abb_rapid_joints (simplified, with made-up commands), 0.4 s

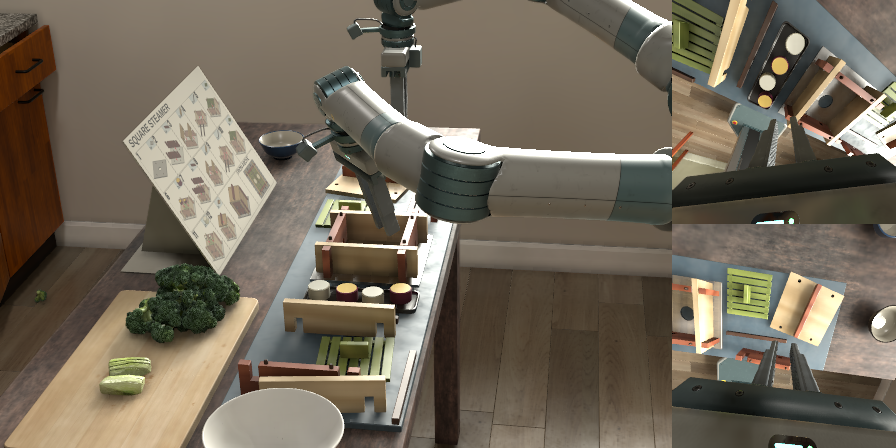R joints 115 42 -108 90 -71 89 45, 645 -285 168, 0 1 -100, 0 -100 -1, 22. L joints 103 30 -94 87 118 -91 -83, 607 115 143, -22 -19 -96, 64 -77 0, 23. Torso joints 620. Base. Camera 303 1793 976, 20 -88 -44, -98 -20 -5
T_ROB_R: MoveAbsJ [115.4,42.0,-107.9,90.4,-71.4,89.2,45.3], v10, fine, tool0;
T_ROB_R: g_MoveTo 22.4;
T_ROB_L: MoveAbsJ [102.9,30.3,-94.1,86.9,117.7,-90.7,-83.2], v10, fine, tool0;
T_ROB_L: g_MoveTo 22.8;
Set_torso [619.7];
Set_base [0.0,0.0,0.0];

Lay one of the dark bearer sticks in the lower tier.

T_ROB_R: MoveAbsJ [115.2,42.1,-108.1,90.6,-71.8,89.1,45.3], v20, fine, tool0;
T_ROB_L: MoveAbsJ [105.5,34.0,-95.0,94.1,112.1,-94.1,-97.7], v150, fine, tool0;
Set_base [0.0,-0.1,0.0];
